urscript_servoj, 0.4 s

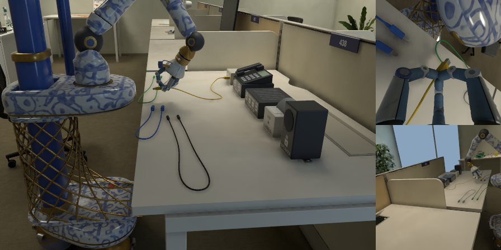R joints -17 39 -31 114 27 72 -127, 344 6 814, -53 25 -81, 0 95 30, 2, tips 0 -9 132, 6 4 129, -9 6 131. Torso joints 456. Base. Camera 330 -1369 1195, 8 92 -37, 100 -9 0
servoj([-0.2961, 0.6724, -0.5357, 1.9892, 0.4637, 1.2539, -2.2094])
rq_move(251)
set_thumb([0.000, -0.009, 0.132])
set_index([0.006, 0.004, 0.129])
set_middle([-0.009, 0.006, 0.131])
set_torso([0.456])
set_base([0.000, 0.000, 0.0000])

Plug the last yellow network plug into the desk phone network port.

servoj([-0.2962, 0.6904, -0.5599, 1.9706, 0.5162, 1.2846, -2.1819])
rq_move(255)
set_thumb([0.000, -0.002, 0.128])
set_index([0.002, 0.001, 0.126])
set_middle([-0.001, 0.000, 0.125])
set_base([0.000, 0.000, -0.0002])
